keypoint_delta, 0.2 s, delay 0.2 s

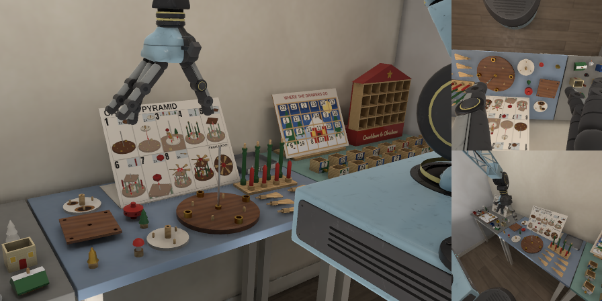R -113 198 902, 0 100 0, -83 0 -56, 152, tips 0 -93 176, 30 123 158, 0 90 178, -30 123 158. Camera 534, 1 30 95, 100 -3 0

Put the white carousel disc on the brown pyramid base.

R499516497505500479488499541t500509500i500502499m500491500r500502499
